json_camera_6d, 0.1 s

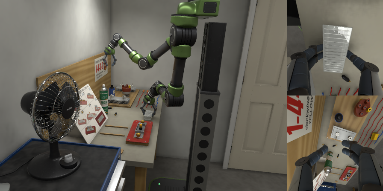R -297 -273 2005, -4 96 28, 96 -4 27, 34, tips 0 -26 145, 12 25 147, -12 25 146. L 38 143 1786, -4 95 30, -99 -8 13, 50, tips 0 33 145, 12 -34 146, -12 -34 146. Base. Camera 700, 4 -95 -30
{"right": {"position": [-0.297, -0.273, 2.005], "rotation": [-0.269, -0.284, 0.920, 0.962, -0.039, 0.269], "gripper": 0.034, "thumb": [0.000, -0.026, 0.145], "index": [0.012, 0.025, 0.147], "middle": [-0.012, 0.025, 0.146]}, "left": {"position": [0.038, 0.143, 1.786], "rotation": [-0.152, 0.290, -0.945, -0.988, -0.083, 0.134], "gripper": 0.050, "thumb": [0.000, 0.033, 0.145], "index": [0.012, -0.034, 0.146], "middle": [-0.012, -0.034, 0.146]}, "base": [0.000, 0.000, 0.000]}

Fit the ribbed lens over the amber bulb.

{"right": {"position": [-0.297, -0.273, 2.005], "rotation": [-0.269, -0.284, 0.920, 0.962, -0.040, 0.269], "gripper": 0.035, "thumb": [0.000, -0.027, 0.145], "index": [0.012, 0.025, 0.147], "middle": [-0.012, 0.025, 0.146]}, "left": {"position": [0.032, 0.109, 1.753], "rotation": [-0.144, 0.289, -0.946, -0.989, -0.080, 0.126], "gripper": 0.035, "thumb": [0.000, 0.012, 0.139], "index": [0.012, -0.016, 0.143], "middle": [-0.012, -0.015, 0.142]}, "base": [0.000, 0.000, 0.000]}
